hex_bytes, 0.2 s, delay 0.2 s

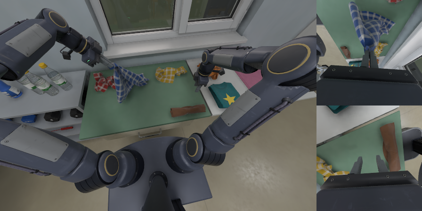R 250 540 443, 0 100 0, -9 0 -100, 40. L -245 362 447, 44 87 24, -18 -18 97, 2. Base. Head -10 60. Camera 1432, 0 87 50, 100 0 0

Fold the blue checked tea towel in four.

800800800800800800A297497616A57F27397F4FFF800800800800800
